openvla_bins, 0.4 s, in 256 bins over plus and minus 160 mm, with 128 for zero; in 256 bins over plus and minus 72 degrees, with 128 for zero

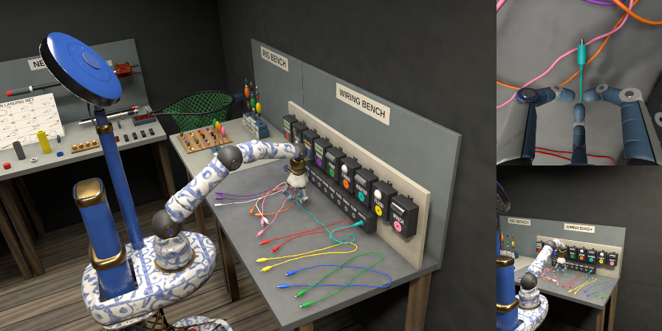R 218 147 1901, 5 81 58, 100 -4 -2, 15, tips 0 -16 132, 13 8 132, -14 8 132. Base. Camera 1930, -10 -87 -49

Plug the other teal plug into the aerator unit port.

136 135 116 117 110 111 28 128 128 128 128 128 128 128 128 128 128 128 128
